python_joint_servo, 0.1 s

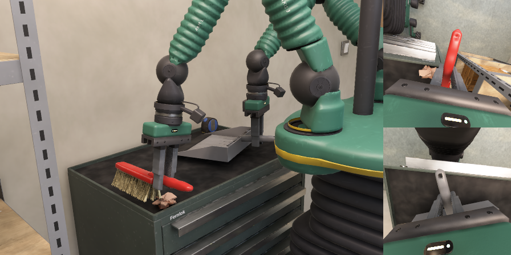R joints 7 41 52 120 -48 43 58, 358 27 63, -1 1 -100, -32 95 1, 22. L joints 44 17 -5 130 -12 25 -39, 275 487 96, 0 17 -98, 0 98 17, 21. Torso joints 772. Base. Camera -398 1002 474, 71 -65 -28, -68 -73 -4
right.servo_j([0.119, 0.707, 0.912, 2.101, -0.836, 0.747, 1.010])
right.gripper.move(0.022)
left.servo_j([0.766, 0.304, -0.094, 2.277, -0.203, 0.433, -0.674])
left.gripper.move(0.021)
torso.move(0.772)
base.move(0.000, 0.000, 0.000)

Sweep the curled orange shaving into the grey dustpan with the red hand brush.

right.servo_j([0.278, 0.717, 0.967, 2.141, -0.902, 0.762, 0.712])
right.gripper.move(0.000)
left.servo_j([0.771, 0.299, -0.092, 2.283, -0.199, 0.426, -0.679])
left.gripper.move(0.000)
